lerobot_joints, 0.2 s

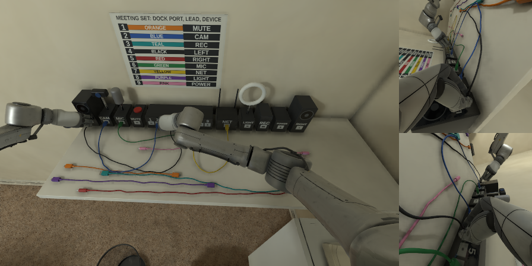R joints 51 12 -62 80 26 -43 -22, 719 134 39, 64 -3 -77, 5 100 0, 0, tips 17 39 134, 17 62 135, 6 47 79, -11 44 70. L joints 53 60 -93 32 2 62 15, 739 535 40, 64 -3 -76, 4 100 0, 0, tips 17 -39 134, 18 -62 135, 7 -47 79, -11 -43 70. Torso joints 884. Base. Head 0 47. Camera 136 4 632, 68 0 -73, 0 -100 0
{"right_j1.pos": 51.2, "right_j2.pos": 12.5, "right_j3.pos": -62.3, "right_j4.pos": 79.7, "right_j5.pos": 25.7, "right_j6.pos": -43.4, "right_j7.pos": -22.0, "right_grip.pos": 0, "right_thumb_x.pos": 16.7, "right_thumb_y.pos": 39.4, "right_thumb_z.pos": 134.5, "right_index_x.pos": 17.2, "right_index_y.pos": 61.6, "right_index_z.pos": 135.3, "right_middle_x.pos": 6.3, "right_middle_y.pos": 47.0, "right_middle_z.pos": 78.7, "right_ring_x.pos": -11.1, "right_ring_y.pos": 43.8, "right_ring_z.pos": 70.1, "left_j1.pos": 53.1, "left_j2.pos": 59.6, "left_j3.pos": -92.9, "left_j4.pos": 31.7, "left_j5.pos": 1.8, "left_j6.pos": 61.5, "left_j7.pos": 15.1, "left_grip.pos": 0, "left_thumb_x.pos": 16.7, "left_thumb_y.pos": -39.5, "left_thumb_z.pos": 134.2, "left_index_x.pos": 17.6, "left_index_y.pos": -61.8, "left_index_z.pos": 135.4, "left_middle_x.pos": 6.8, "left_middle_y.pos": -46.9, "left_middle_z.pos": 79.1, "left_ring_x.pos": -10.7, "left_ring_y.pos": -43.4, "left_ring_z.pos": 70.4, "t1.pos": 883.8, "forward.pos": 0.0, "left.pos": 0.0, "turn_left.pos": 0.0, "pan.pos": -0.1, "tilt.pos": 46.9}

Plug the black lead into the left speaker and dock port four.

{"right_j1.pos": 51.8, "right_j2.pos": 12.4, "right_j3.pos": -62.3, "right_j4.pos": 78.7, "right_j5.pos": 26.5, "right_j6.pos": -42.8, "right_j7.pos": -22.5, "right_grip.pos": 0, "right_thumb_x.pos": 21.2, "right_thumb_y.pos": 76.4, "right_thumb_z.pos": 115.0, "right_index_x.pos": 24.6, "right_index_y.pos": 27.2, "right_index_z.pos": 115.9, "right_middle_x.pos": 6.8, "right_middle_y.pos": 47.0, "right_middle_z.pos": 75.4, "right_ring_x.pos": -11.1, "right_ring_y.pos": 43.8, "right_ring_z.pos": 67.2, "left_j1.pos": 53.4, "left_j2.pos": 57.4, "left_j3.pos": -93.8, "left_j4.pos": 27.5, "left_j5.pos": 2.5, "left_j6.pos": 63.6, "left_j7.pos": 15.2, "left_grip.pos": 0, "left_thumb_x.pos": 21.7, "left_thumb_y.pos": -76.0, "left_thumb_z.pos": 115.8, "left_index_x.pos": 24.5, "left_index_y.pos": -27.9, "left_index_z.pos": 116.4, "left_middle_x.pos": 6.7, "left_middle_y.pos": -46.9, "left_middle_z.pos": 75.7, "left_ring_x.pos": -10.7, "left_ring_y.pos": -43.4, "left_ring_z.pos": 67.4, "t1.pos": 883.8, "forward.pos": 0.1, "left.pos": 0.0, "turn_left.pos": 0.0, "pan.pos": -0.1, "tilt.pos": 46.9}
